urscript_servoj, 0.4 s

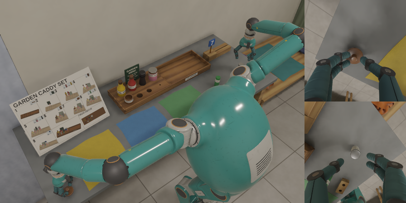R joints 84 141 -82 114 -66 71 -46, 254 -575 944, 0 -1 -100, -79 -61 1, 54, tips 0 -36 145, 12 35 147, -12 35 147. L joints 102 117 -108 84 -67 66 -88, 339 664 857, 1 0 -100, 36 -93 0, 23, tips 0 20 145, 12 -20 147, -12 -20 147. Torso joints 412. Base. Camera -344 790 2074, 48 -47 -74, -70 -71 0
servoj([1.4666, 2.4524, -1.4330, 1.9941, -1.1515, 1.2430, -0.7986]) # right
rq_move(145) # right
set_thumb([0.000, -0.036, 0.145]) # right
set_index([0.012, 0.035, 0.147]) # right
set_middle([-0.012, 0.035, 0.147]) # right
servoj([1.7752, 2.0476, -1.8875, 1.4584, -1.1747, 1.1511, -1.5347]) # left
rq_move(208) # left
set_thumb([0.000, 0.020, 0.145]) # left
set_index([0.012, -0.020, 0.147]) # left
set_middle([-0.012, -0.020, 0.147]) # left
set_torso([0.412])
set_base([0.000, 0.000, 0.0000])

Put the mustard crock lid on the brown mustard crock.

rq_move(144) # right
set_index([0.012, 0.036, 0.147]) # right
servoj([1.7663, 2.0404, -1.8976, 1.4564, -1.1675, 1.1324, -1.5382]) # left
rq_move(209) # left
set_thumb([0.000, 0.020, 0.146]) # left
